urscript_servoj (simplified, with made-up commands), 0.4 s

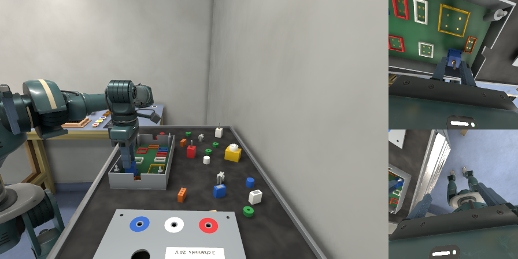R joints 127 7 -81 96 -52 97 -85, 284 52 1301, 0 0 -100, 0 -100 0, 110. L joints 66 87 -48 133 -78 104 -90, 299 340 1139, 1 0 -100, 69 -73 1, 32. Torso joints 494. Base. Camera 799 80 1457, -63 69 -37, 73 68 3
right: servoj([2.2166, 0.1156, -1.4114, 1.6825, -0.9013, 1.6959, -1.4762])
right: rq_move(0)
left: servoj([1.1585, 1.5182, -0.8384, 2.3142, -1.3697, 1.8139, -1.5718])
left: rq_move(180)
set_torso([0.494])
set_base([0.000, 0.000, 0.0000])

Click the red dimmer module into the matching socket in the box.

right: servoj([2.2150, 0.1146, -1.4129, 1.6827, -0.9028, 1.6945, -1.4763])
left: servoj([1.2170, 1.6670, -0.7562, 2.1828, -1.2791, 1.8001, -1.8529])
left: rq_move(164)
set_base([0.000, 0.000, 0.0001])
